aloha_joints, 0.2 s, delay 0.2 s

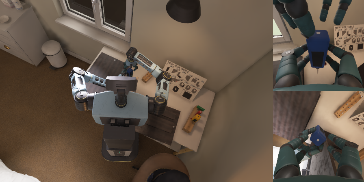R joints 65 19 -65 88 -116 104 -35, 490 -52 1133, 0 0 -100, 9 -100 0, 50, tips 18 -33 131, 19 33 131, -19 33 131, -19 -34 131. L joints 68 26 -122 102 -41 -51 -149, 484 -49 1054, 74 -62 -26, -64 -77 0, 34, tips 18 24 130, 19 -26 131, -19 -27 131, -19 24 131. Torso joints 911. Base. Camera -301 -19 2448, 40 -6 -91, 3 -100 8
[1.195, 0.452, -2.133, 1.789, -0.714, -0.890, -2.603, 0.31, 0.018, 0.024, 0.130, 0.019, -0.026, 0.131, -0.019, -0.027, 0.131, -0.019, 0.024, 0.131, 1.126, 0.326, -1.136, 1.531, -2.019, 1.808, -0.608, 0.45, 0.018, -0.033, 0.131, 0.019, 0.033, 0.131, -0.019, 0.033, 0.131, -0.019, -0.034, 0.131, 0.911, 0.000, 0.000, 0.000]

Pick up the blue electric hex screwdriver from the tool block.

[1.197, 0.454, -2.133, 1.792, -0.713, -0.892, -2.605, 0.17, 0.019, -0.015, 0.107, 0.019, 0.028, 0.088, -0.019, 0.028, 0.087, -0.019, -0.029, 0.089, 1.264, 0.348, -1.198, 1.539, -1.879, 1.813, -0.565, 0.45, 0.018, -0.033, 0.131, 0.019, 0.034, 0.131, -0.019, 0.033, 0.131, -0.019, -0.033, 0.131, 0.910, 0.000, 0.000, 0.000]
